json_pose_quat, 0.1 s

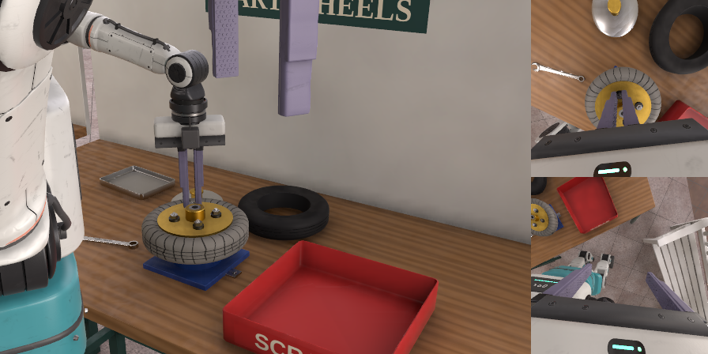R 280 -277 492, 0 0 -100, 0 -100 0, 128. L 406 274 118, 0 0 -100, 96 -29 0, 12. Base. Camera 53 -747 620, 41 82 -39, 90 -44 1
{"right": {"position": [0.280, -0.277, 0.492], "rotation": [0.000, -1.000, 0.001, -0.001], "gripper": 0.128}, "left": {"position": [0.406, 0.274, 0.118], "rotation": [0.000, -0.805, -0.594, 0.002], "gripper": 0.012}, "base": [0.000, 0.000, 0.000]}

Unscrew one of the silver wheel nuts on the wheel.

{"left": {"position": [0.408, 0.274, 0.117], "rotation": [0.001, -0.654, -0.757, -0.002], "gripper": 0.027}}
